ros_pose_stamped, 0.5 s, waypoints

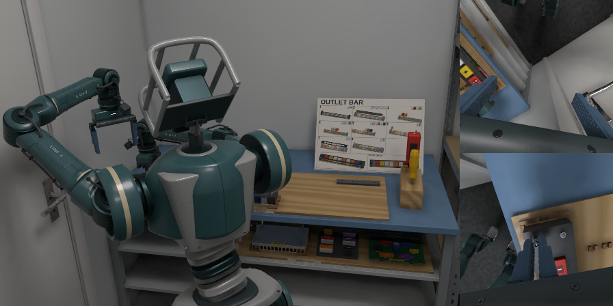R 580 -49 81, 0 0 -100, 73 -69 0, 8. L 404 103 315, 0 0 -100, 0 100 0, 110. Base. Camera -1005 458 836, 82 -44 -38, -49 -87 -6
right_pose: {position: {x: 0.5797, y: -0.0490, z: 0.0805}, orientation: {x: 0.918, y: 0.397, z: 0.001, w: 0.001}}
right_gripper: {position: 0.0078}
left_pose: {position: {x: 0.4036, y: 0.1035, z: 0.3150}, orientation: {x: 0.000, y: -1.000, z: 0.000, w: 0.000}}
left_gripper: {position: 0.1100}
base: {forward: 0.0000, left: 0.0000, turn_left: 0.000}

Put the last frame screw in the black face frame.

right_pose: {position: {x: 0.5793, y: -0.0493, z: 0.0669}, orientation: {x: 0.918, y: 0.397, z: 0.001, w: 0.001}}
right_gripper: {position: 0.0000}
left_pose: {position: {x: 0.4036, y: 0.1035, z: 0.3153}, orientation: {x: 0.000, y: -1.000, z: 0.000, w: 0.000}}
base: {forward: 0.0002, left: 0.0001, turn_left: 0.000}
